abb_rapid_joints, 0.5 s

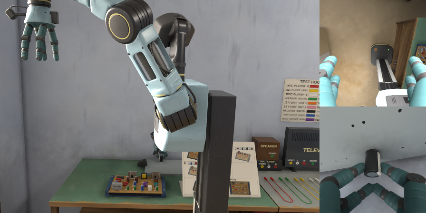R joints -10 34 69 41 -4 -42 -45, 45 -815 56, -19 -56 -80, 95 -32 0, 19, tips 19 -18 130, 19 17 131, -19 6 127, -19 -5 127. L joints 156 14 -140 56 -28 110 -66, 460 180 708, 0 0 -100, 0 -100 0, 112, tips 19 66 131, 19 -66 131, -19 -66 131, -19 66 131. Torso joints 835. Base. Camera 156 962 702, -5 -98 -17, -100 4 3
T_ROB_R: MoveAbsJ [-10.4,34.2,68.8,41.4,-3.6,-42.1,-44.9], vmax, fine, tool0;
T_ROB_R: g_MoveTo 18.8;
T_ROB_R: Set_thumb [18.9,-17.7,130.1];
T_ROB_R: Set_index [18.6,17.3,130.8];
T_ROB_R: Set_middle [-18.6,5.5,126.5];
T_ROB_R: Set_ring [-18.6,-5.3,126.6];
T_ROB_L: MoveAbsJ [155.6,14.0,-139.8,56.2,-27.6,110.3,-65.6], vmax, fine, tool0;
T_ROB_L: g_MoveTo 111.7;
T_ROB_L: Set_thumb [18.6,66.1,131.0];
T_ROB_L: Set_index [18.6,-66.1,131.0];
T_ROB_L: Set_middle [-18.6,-66.1,131.0];
T_ROB_L: Set_ring [-18.6,66.1,131.0];
Set_torso [834.9];
Set_base [0.0,0.0,0.0];

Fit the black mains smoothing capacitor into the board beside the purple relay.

T_ROB_R: MoveAbsJ [-20.2,34.6,58.1,49.3,6.6,-46.6,-35.8], vmax, fine, tool0;
T_ROB_R: g_MoveTo 3.8;
T_ROB_R: Set_thumb [18.8,-1.6,124.0];
T_ROB_R: Set_index [18.6,-9.7,117.8];
T_ROB_R: Set_middle [-18.6,-7.5,119.5];
T_ROB_R: Set_ring [-18.6,7.7,119.6];
T_ROB_L: MoveAbsJ [155.6,14.1,-139.8,56.5,-27.6,110.1,-65.6], vmax, fine, tool0;
Set_base [0.1,-0.1,0.0];
